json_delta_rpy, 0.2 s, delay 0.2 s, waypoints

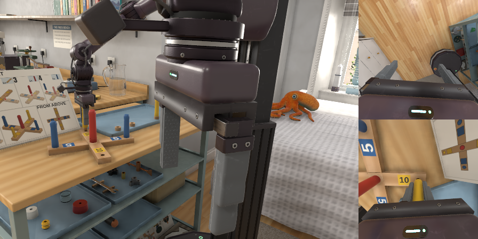R 411 -415 67, 0 0 -100, 23 -97 0, 22. L 375 520 284, 0 1 -100, 0 -100 -1, 110. Base. Camera 487 731 419, -39 -87 -29, -92 39 6

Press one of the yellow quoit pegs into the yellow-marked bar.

{"right": {"position": {"x": -0.3, "y": 0.7, "z": -2.8}, "rotation": {"roll": 0.0, "pitch": -0.1, "yaw": 0.0}, "grip": 0.00}, "left": {"position": {"x": -0.8, "y": -0.1, "z": 0.3}, "rotation": {"roll": -0.1, "pitch": -0.1, "yaw": 0.0}}, "base": {"forward": -0.1, "left": 0.0, "turn_left": 0.0}}
